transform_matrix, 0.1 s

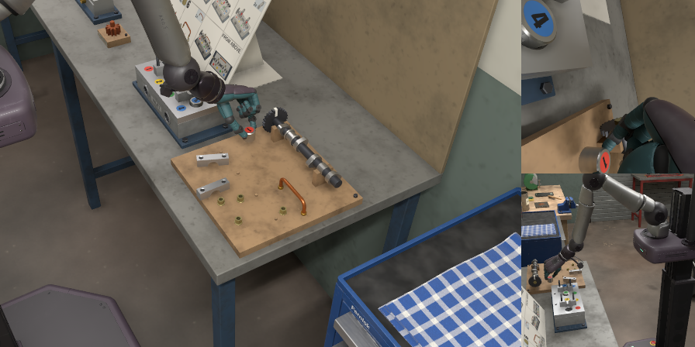R 589 -113 49, 24 -46 -86, 89 46 0, 14, tips 15 26 124, 15 66 125, 7 44 65, -10 42 58, -21 41 53. Base. Camera -12 -1066 971, 41 60 -69, 84 -53 3
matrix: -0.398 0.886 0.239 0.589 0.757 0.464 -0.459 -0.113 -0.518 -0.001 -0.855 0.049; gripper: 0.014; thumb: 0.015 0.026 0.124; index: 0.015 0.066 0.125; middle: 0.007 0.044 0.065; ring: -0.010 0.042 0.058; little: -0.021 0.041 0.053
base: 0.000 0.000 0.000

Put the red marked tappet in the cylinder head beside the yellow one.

matrix: -0.399 0.885 0.239 0.589 0.756 0.465 -0.460 -0.113 -0.519 -0.003 -0.855 0.056; gripper: 0.000; thumb: 0.016 0.036 0.122; index: 0.017 0.058 0.123; middle: 0.007 0.045 0.063; ring: -0.010 0.042 0.057; little: -0.021 0.042 0.051
